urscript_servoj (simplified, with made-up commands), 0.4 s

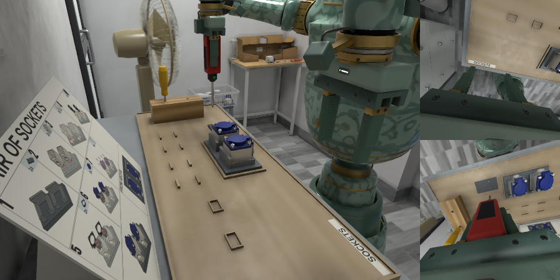R joints 111 41 -86 109 -119 122 27, 449 -167 1087, 1 0 -100, -1 100 0, 42. L joints 103 72 -82 118 142 -125 91, 409 340 1051, 0 -1 -100, 1 -100 1, 62. Torso joints 309. Base. Camera 699 623 1236, -26 -86 -44, -95 30 -2
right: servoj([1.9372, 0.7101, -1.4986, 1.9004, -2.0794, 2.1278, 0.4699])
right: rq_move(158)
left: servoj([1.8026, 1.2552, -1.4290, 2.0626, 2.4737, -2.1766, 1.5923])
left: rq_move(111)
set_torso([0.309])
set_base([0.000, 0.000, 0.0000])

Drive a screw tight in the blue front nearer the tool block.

right: servoj([1.9039, 0.4848, -1.4507, 1.8699, -2.0803, 2.1174, 0.6739])
right: rq_move(181)
left: servoj([1.8030, 1.2549, -1.4289, 2.0641, 2.4739, -2.1760, 1.5939])
